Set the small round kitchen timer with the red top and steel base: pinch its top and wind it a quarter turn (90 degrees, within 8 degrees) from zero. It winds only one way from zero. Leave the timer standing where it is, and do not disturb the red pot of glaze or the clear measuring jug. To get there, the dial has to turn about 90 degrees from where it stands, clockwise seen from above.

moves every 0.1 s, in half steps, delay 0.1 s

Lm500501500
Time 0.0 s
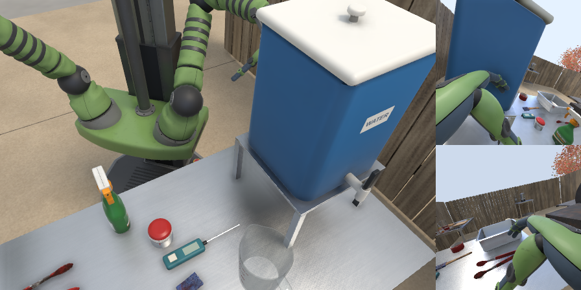C547 R361658340574561472489470405118t515472641i523610644m506610644e325605469 L524631429442554439443526578118t515527641i523390644m506390644e487629557

L494500500501502496500t500495502i500506500m500506500
L481504500501506490500t500489502i500512500m500512500
L465508499502512480500t500489501i500512500m500512500
R499498502 L449512497501516469500t500492503i500510500m500510500
L437514495503520463500t500497502i500505500m500505500
L430518491503522457500t500496499i500503500m500503500
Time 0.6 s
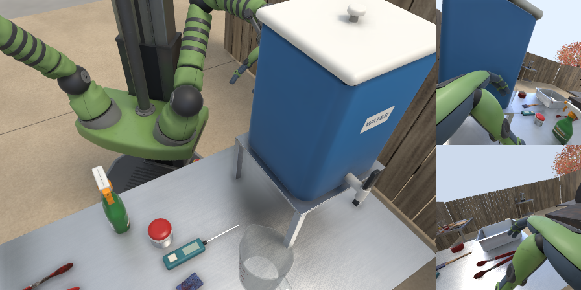C547 R361658340574561472489470405118t515472641i523610644m506610644e325605469 L519633429444560442449530581097t515516644i523404644m506404644e486630558

L427522486503524457500t500495501m500501500
L427528479504524455500t500493502i500504500m500502500
L429530474502526454500t500500499i500501500m500501500
L433534467502526454500t500499501i500502500m500502500
L435536459501526456500t500501496i500498500m500499500
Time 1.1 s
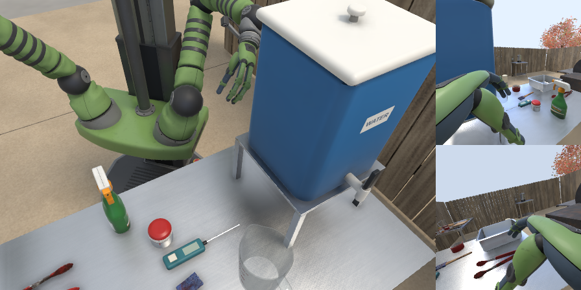C547 R361658340574561472489470405118t515472641i523610644m506610644e325605469 L506638426457576452473540588088t515510646i523408644m506407644e487631559

L442538451501526456500
L446538444501528456500
L451538436501528456500
L456538432500528458500
L458536426500528458500
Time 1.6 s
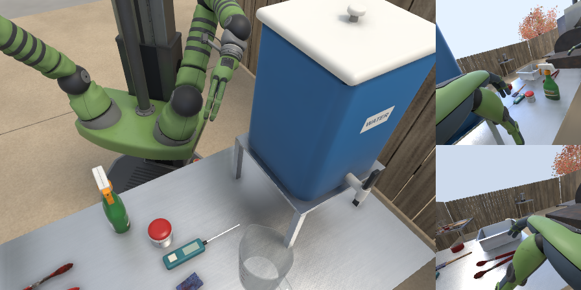C547 R361658340574561472489470405118t515472641i523610644m506610644e325605469 L494647415476588460506543590090t515512642i523407644m506407644e497625551

L461536423500530458500
L462534419500530458500
L465532416500532460500
L466530414500532460500
L465530412499534462500
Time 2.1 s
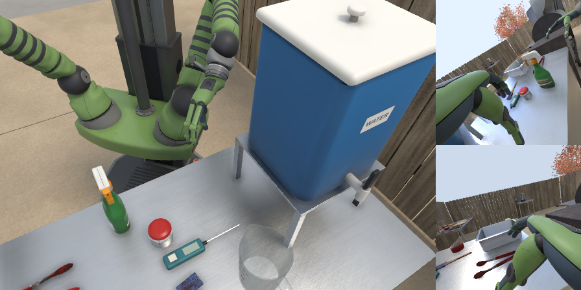C547 R361658340574561472489470405118t515472641i523610644m506610644e325605469 L489654401492593464533537587090t515511642i523407644m506406644e505615537

L461528408501534463500
L460528408501536465500
L458528405501538465500
L456528405502540467500
L452526404502540467500
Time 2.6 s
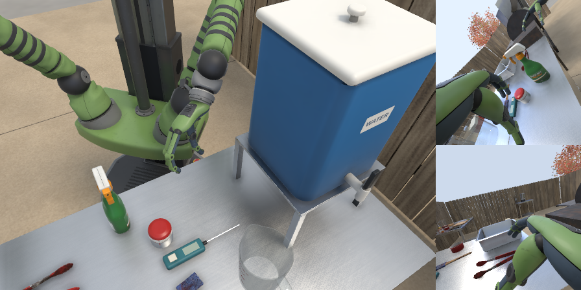C547 R361658340574561472489470405118t515472641i523610644m506610644e325605469 L481661381509593464563522574090t515511642i523407644m506406644e513602508

L449528402503540470500
L446530404504542472500
L451532414506538475500
L459532429504534480500
L471528451502524486500
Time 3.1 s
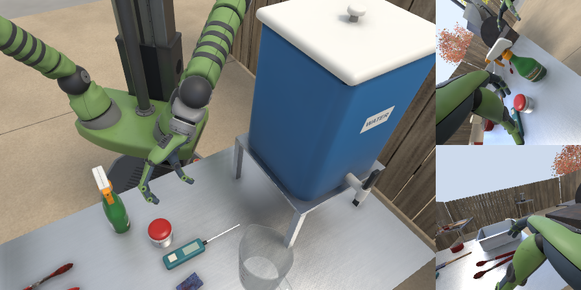C547 R361658340574561472489470405118t515472641i523610644m506610644e325605469 L472667362518592464584505554090t515511642i523407644m506406644e511597480

L482520471502516492500
L492510487
L497504495501504498500
L500500500
hold
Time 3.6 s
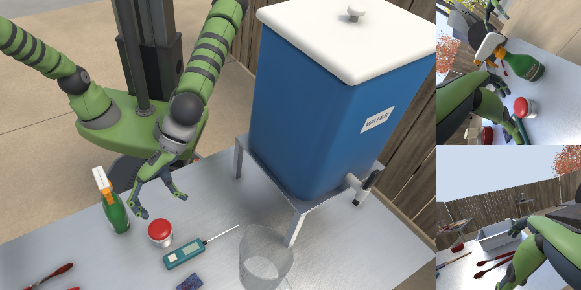C547 R361658340574561472489470405118t515472641i523610644m506610644e325605469 L469670356519591464589500546090t515511642i523407644m506406644e510597474

hold
hold
hold
L501496504
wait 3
L499500502
L499508497
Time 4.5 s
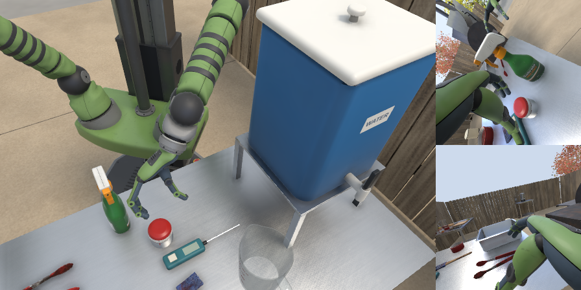C547 R361658340574561472489470405118t515472641i523610644m506610644e325605469 L469670357519591463589500546090t515511642i523407644m506406644e510597474

L495522490
L492540479
L486554471t500496501i500503500m500503500
L483562466t500494501i500505500m500508500
L485566466i500505500m500505500
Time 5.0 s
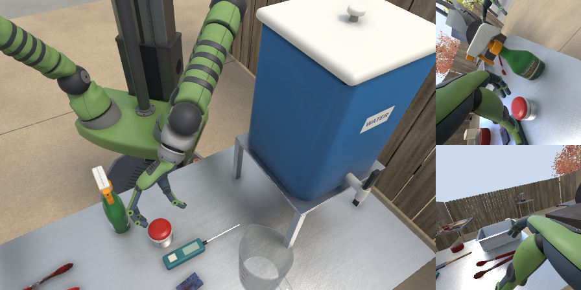C547 R361658340574561472489470405118t515472641i523610644m506610644e325605469 L468677353519591463589500546086t515509643i523408644m506408644e508596470

L490558472t500495501i500505500m500505500
L494546479t500495501i500505500m500505500
L498528487t500495501i500505500m500505500
Lt500495501i500505500m500505500
Lt499495501i500505500m500505500
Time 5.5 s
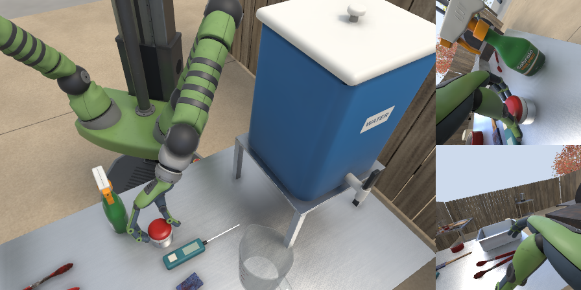C547 R361658340574561472489470405118t515472641i523610644m506610644e325605469 L466687348519591463589500546069t515501645i523417644m506417644e505596461

Lt499500500i500505500m500505500
Lt500501500i501500500m500505500
Li500499500m500505500
Lt500494501i499504499m500501499
Lt500481503i499512498m500504498
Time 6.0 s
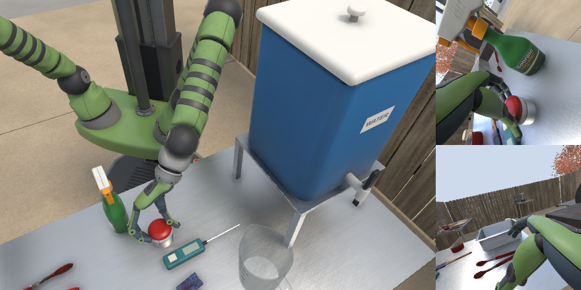C547 R361658340574561472489470405118t515472641i523610644m506610644e325605469 L466687347519591463589500546064t515500645i523419644m506423644e504597460

Lt501470503i499518496m500508497
Lt501469503i499520496m500510497
Lt502469502i498522495m500512497
hold
L501508504
L500524506
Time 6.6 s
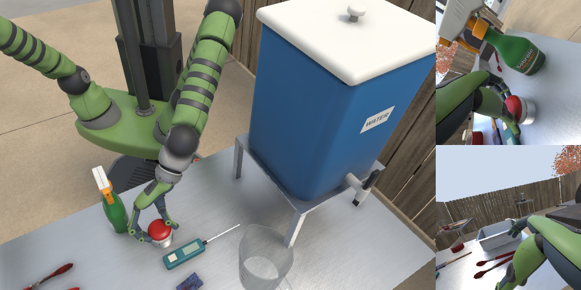C547 R361658340574561472489470405118t515472641i523610644m506610644e325605469 L466687347519591463589500546059t514495646i523420643m506423643e504597460

L500534506500504500500
L500536506500512500500
L503536505503524499500
L505536504503534499500
L505534504503544499500
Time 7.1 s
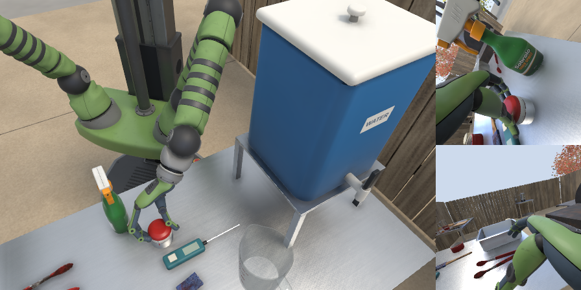C547 R361658340574561472489470405118t515472641i523610644m506610644e325605469 L466687348516590460592501540059t510496645i522420643m505423643e505597459

L506534502503550499500
L506534502505554497500
L506534502505554497500
L506534500505554497500
L506534500503554497500
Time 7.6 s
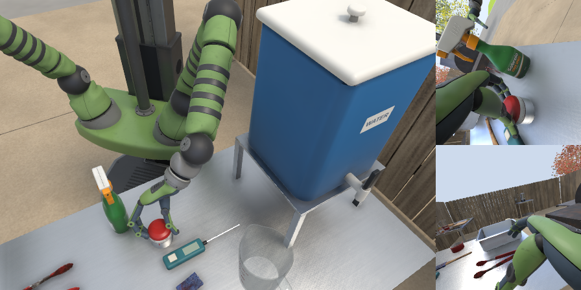C547 R361658340574561472489470405118t515472641i523610644m506610644e325605469 L466688347503590457600501508059t509495645i522420643m505422643e504598454

L506534500503554497500
L504534499503554497500
L504534499503554497500
L504534499503556497500
L505534497503556497500
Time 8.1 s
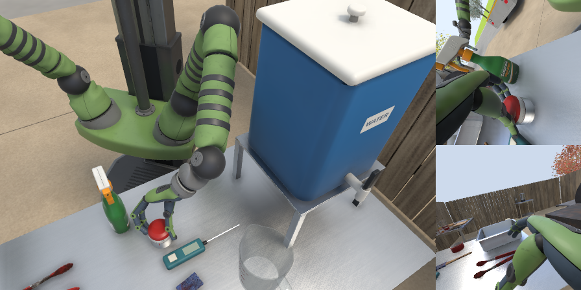C547 R361658340574561472489470405118t515472641i523610644m506610644e325605469 L465688347488590458596500472059t509496645i522420643m505423643e502600445

L505534497503554497500
L505534497503554497500
L505534497501554496500
L505534497501554496500
L505534497502554494500
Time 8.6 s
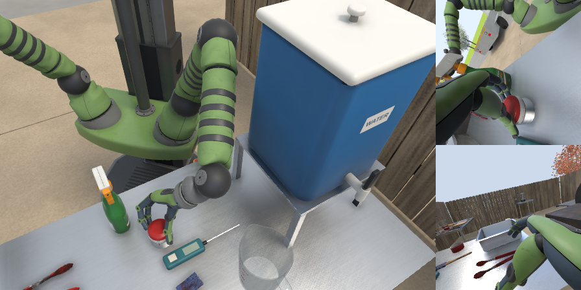C547 R361658340574561472489470405118t515472641i523610644m506610644e325605469 L465688347474590465580500440059t509496645i522420643m505423643e500604434

L505534497502554494500
L503534497501552496500
L503534497501546496500
L503534497501540496500
L503534499501528496500
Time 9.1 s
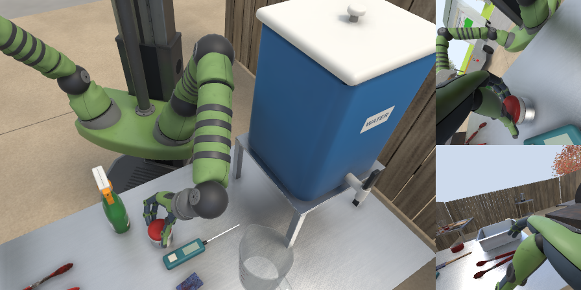C547 R361658340574561472489470405118t515472641i523610644m506610644e325605469 L465688347465590475557500418059t509496645i522420643m505423643e498608426

L504534499501518496500
hold
hold
hold
hold
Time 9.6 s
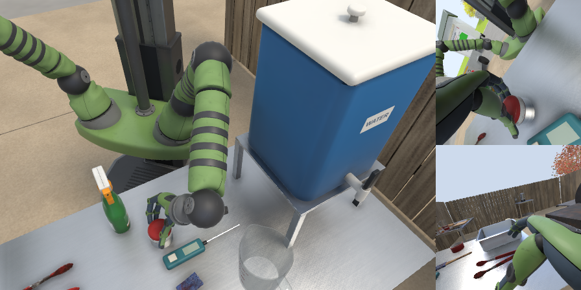C547 R361658340574561472489470405118t515472641i523610644m506610644e325605469 L465688347462590480547500411059t509496645i522420643m505423643e497610423

L502516501t503485503i500511499m501506499
L502500501t500499500i500500501m500501500
L502498501t500501500i500499500m500499500
Lt501501500i500499500m500499500
L499498502t501502500i500499500m500499500
Lt501502500i500498500m500498500
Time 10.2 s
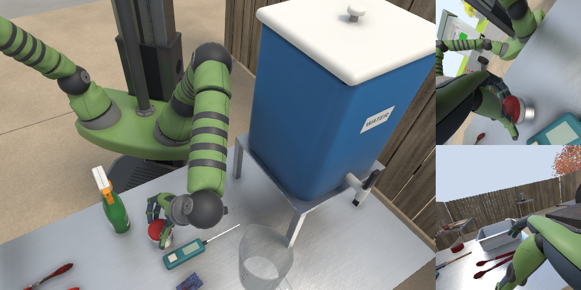C547 R361658340574561472489470405118t515472641i523610644m506610644e325605469 L465688347463591481546500411064t509498645i522418644m505420644e497610423

L499498502t503509498i500492500m500491500
L501494503t505515497i500487500m501486500
L505480506t504513501i501488500m501487500
L510458507i501495500m501493500
L517428512t501505500
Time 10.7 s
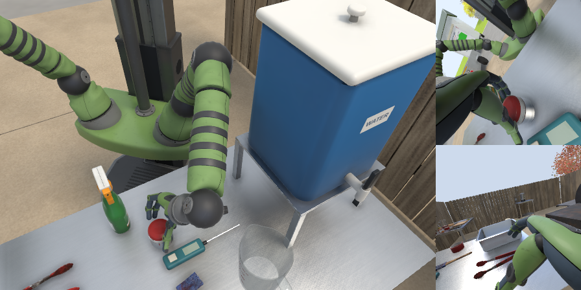C547 R361658340574561472489470405118t515472641i523610644m506610644e325605469 L465686347463591481546500411093t514512645i523404644m506405644e498610424

L521402515
L519384514
L515378511
L510392509t501499500
L506414506t501499500
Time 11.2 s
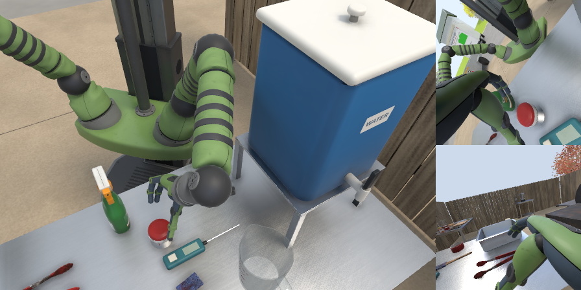C547 R361658340574561472489470405118t515472641i523610644m506610644e325605469 L469669349464591480546499411097t514516645i523404644m506404644e498607428

L503446505
L501472504
hold
hold
hold
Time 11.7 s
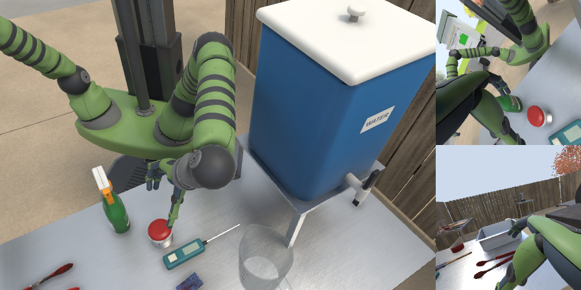C547 R361658340574561472489470405118t515472641i523610644m506610644e325605469 L469657349464591480546499411096t515515645i523404644m506404644e498607429

hold
hold
hold
hold
hold
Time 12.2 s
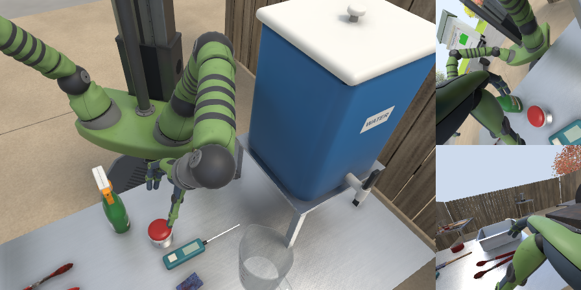C547 R361658340574561472489470405118t515472641i523610644m506610644e325605469 L469657349463591480546500411096t515515645i523404644m506404644e498607429

hold
hold
hold
hold
hold
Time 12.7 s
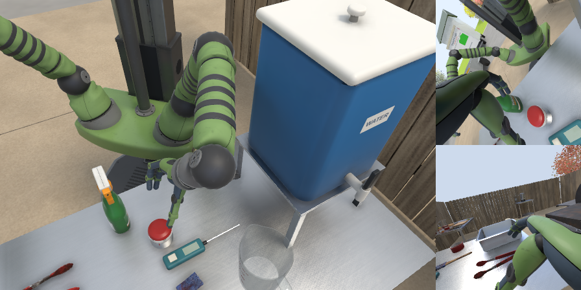C547 R361658340574561472489470405118t515472641i523610644m506610644e325605469 L469657349463591480546500411096t515515645i523404644m506404644e498607429

done
